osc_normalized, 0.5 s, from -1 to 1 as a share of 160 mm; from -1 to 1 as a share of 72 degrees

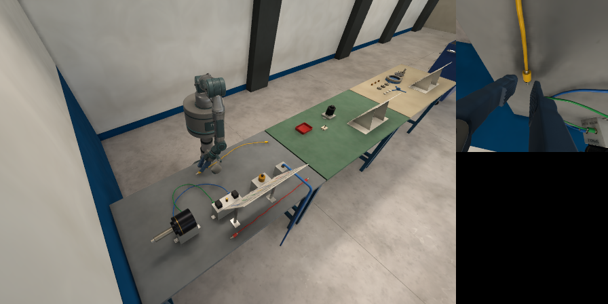R 477 -261 46, -4 -61 -79, 100 -7 1, 28. Base. Camera 1365 -583 1196, -59 36 -72, 50 86 2

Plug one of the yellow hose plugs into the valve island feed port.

[0.008, 0.067, 0.264, -0.134, 0.011, -0.066, 0.38, 0.000, 0.000, 0.000]
